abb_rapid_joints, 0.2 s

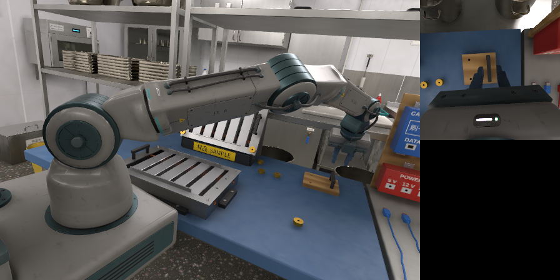R joints 44 69 39 43 -23 56 -36, 754 -350 932, 41 8 -91, 21 -98 1, 29. Torso joints 529. Base. Camera -151 -400 1221, 79 53 -32, 58 -80 11
MoveAbsJ [44.2,69.2,39.2,42.7,-23.2,55.5,-36.1], vmax, fine, tool0;
g_MoveTo 28.9;
Set_torso [528.9];
Set_base [0.0,0.0,0.0];

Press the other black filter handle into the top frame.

MoveAbsJ [43.8,70.6,38.4,43.6,-23.3,53.6,-35.4], vmax, fine, tool0;
Set_base [-0.1,0.0,0.0];
